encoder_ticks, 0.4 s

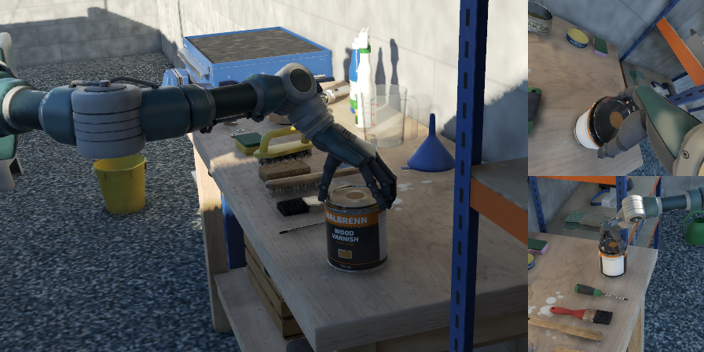R joints 93 56 -96 80 -122 67 -116, 671 -370 122, 1 -1 -100, 85 -53 1, 96, tips 15 -13 122, 22 102 125, 4 102 125, -13 96 122, -28 95 107. Torso joints 709. Camera 253 -1431 597, 22 91 -35, 96 -26 -7
3101,2680,959,2958,663,2815,730,96,15,-13,122,22,102,125,4,102,125,-13,96,122,-28,95,107,709

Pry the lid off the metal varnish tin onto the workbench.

3107,2678,961,2956,666,2821,725,83,15,-11,123,21,94,127,4,97,126,-12,94,122,-28,95,107,709
